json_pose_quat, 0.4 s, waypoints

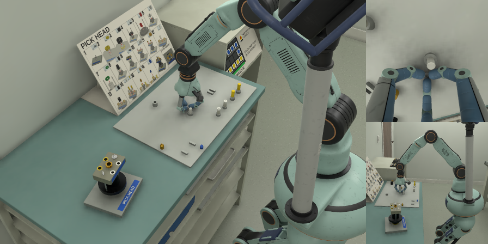R 473 60 8, 0 0 -100, 74 68 0, 10, tips 0 -14 133, 11 6 133, -11 6 133. Base. Camera -285 889 1041, 49 -52 -70, -72 -69 1
{"arm": {"position": [0.473, 0.060, 0.008], "rotation": [0.000, 0.402, 0.916, 0.002], "gripper": 0.010, "thumb": [0.000, -0.014, 0.133], "index": [0.011, 0.006, 0.133], "middle": [-0.011, 0.006, 0.133]}, "base": [0.000, 0.000, 0.000]}

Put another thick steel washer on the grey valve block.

{"arm": {"position": [0.466, 0.088, 0.044], "gripper": 0.000, "thumb": [0.000, -0.010, 0.129], "index": [0.005, 0.002, 0.129], "middle": [-0.005, 0.002, 0.128]}}
